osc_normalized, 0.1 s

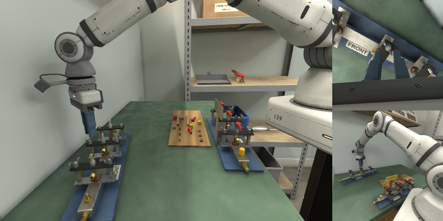R 744 -124 116, 0 0 -100, 47 -88 0, 20. Base. Camera 643 373 320, -23 -92 -31, -97 25 -3

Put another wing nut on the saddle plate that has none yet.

[-0.114, -0.059, 0.029, -0.001, 0.002, 0.077, 0.73, 0.000, 0.000, 0.000]
